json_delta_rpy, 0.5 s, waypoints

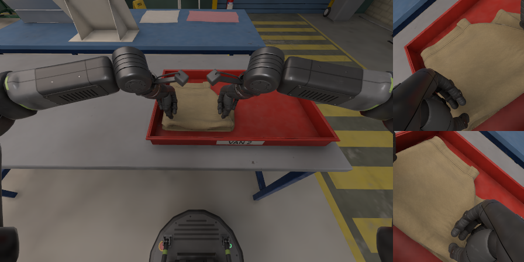R 491 -95 88, -17 10 -98, 98 12 -15, 11, tips 15 36 123, 21 60 125, 4 63 125, -12 62 122, -28 64 109. L 493 88 86, -17 -9 -98, -98 15 16, 13, tips 15 -34 124, 21 -61 125, 4 -63 125, -13 -62 122, -28 -64 109. Base. Head 0 46. Camera 148 0 463, 58 0 -82, 0 -100 0

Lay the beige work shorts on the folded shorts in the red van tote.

{"right": {"position": {"x": -2.3, "y": -0.2, "z": -32.9}, "rotation": {"roll": 0.0, "pitch": 1.1, "yaw": 0.0}, "grip": 0.00, "thumb": {"thumb_x": 1.3, "thumb_y": 12.1, "thumb_z": -3.8}, "index": {"index_x": -0.5, "index_y": -7.2, "index_z": -2.2}, "middle": {"middle_x": 0.0, "middle_y": -5.2, "middle_z": -1.4}, "ring": {"ring_x": 0.0, "ring_y": -2.2, "ring_z": 0.0}, "little": {"little_x": 0.0, "little_y": -1.6, "little_z": 0.0}}, "left": {"position": {"x": -2.2, "y": -2.1, "z": -30.7}, "rotation": {"roll": 0.3, "pitch": 1.0, "yaw": 0.0}, "grip": 0.03, "thumb": {"thumb_x": 0.5, "thumb_y": -4.3, "thumb_z": -1.3}, "index": {"index_x": -0.6, "index_y": 3.6, "index_z": -0.9}, "middle": {"middle_x": -0.1, "middle_y": 3.4, "middle_z": -0.1}, "ring": {"ring_x": 0.0, "ring_y": 3.3, "ring_z": 0.0}, "little": {"little_x": 0.0, "little_y": 2.5, "little_z": 0.0}}, "base": {"forward": 0.0, "left": 0.3, "turn_left": 0.0}}
